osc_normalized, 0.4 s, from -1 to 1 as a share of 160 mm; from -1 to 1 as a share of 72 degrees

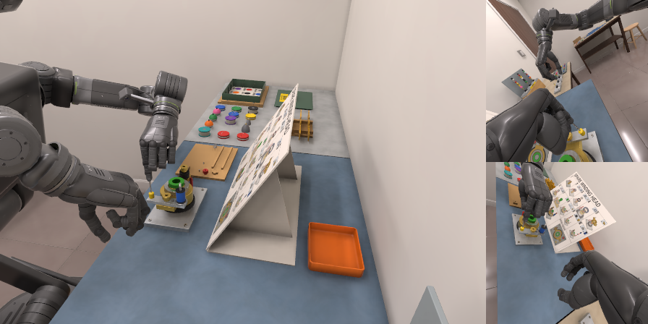R 431 -289 163, 0 1 -100, 83 56 0, 22, tips 15 28 125, 24 65 125, 6 65 126, -10 40 66, -21 39 59. L 430 -68 127, -7 -30 -95, -1 95 -30, 0, tips 21 -44 80, 17 -47 124, 6 -44 74, -10 -40 66, -22 -39 60. Base. Camera 619 -703 533, 2 87 -50, 100 -1 3

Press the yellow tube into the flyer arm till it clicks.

[0.000, 0.000, 0.000, 0.000, 0.000, 0.000, 0.55, 0.000, 0.000, 0.000, 0.000, 0.000, 0.000, 0.000, 0.000, 0.000, 0.000, 0.000, 0.000, 0.000, 0.000, 0.000, -0.002, -0.002, -0.035, 0.000, 0.000, 0.000, 1.00, 0.000, 0.000, 0.000, 0.000, 0.000, 0.000, 0.000, 0.000, 0.000, 0.000, 0.000, 0.000, 0.000, 0.000, 0.000, 0.000, 0.000, 0.000]
